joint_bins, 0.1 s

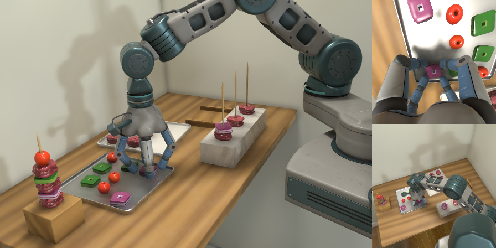R joints 26 -84 42 81 0 57 91, 449 320 27, 0 0 -100, 85 -53 0, 50, tips 0 -35 157, 32 0 157, 0 34 157, -33 0 157. Torso joints 511. Base. Camera -252 828 507, 68 -62 -40, -69 -72 -5

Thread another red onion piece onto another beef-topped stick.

128 128 128 128 128 128 128 78 128 128 128 130 128 128 128 130 128 127 128 128 128 128 128 128
